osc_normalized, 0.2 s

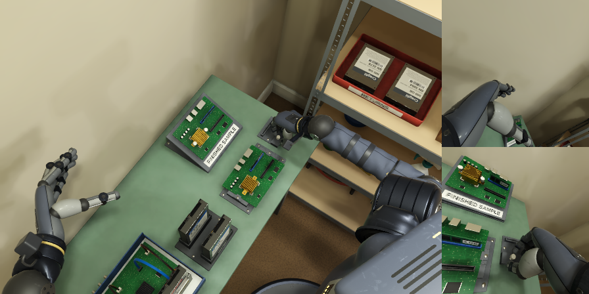R 390 -489 33, 6 7 -100, 90 -44 3, 9, tips 15 29 125, 15 64 126, 6 44 74, -10 40 67, -22 39 60. L 592 9 541, -22 -92 -31, -97 24 0, 96, tips 15 12 123, 21 -106 124, 4 -106 125, -13 -107 122, -28 -104 102. Camera 251 147 1251, 21 -38 -90, -88 -48 0

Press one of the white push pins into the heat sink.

[0.000, 0.000, 0.000, 0.000, 0.000, 0.000, 0.99, 0.000, 0.006, 0.000, 0.000, -0.016, 0.001, 0.000, 0.000, 0.000, 0.000, 0.000, 0.000, 0.000, 0.000, 0.000, 0.000, 0.000, 0.000, 0.000, 0.000, 0.000, -1.00, 0.000, 0.000, 0.000, 0.000, 0.000, 0.000, 0.000, 0.000, 0.000, 0.000, 0.000, 0.000, 0.000, 0.000, 0.000]
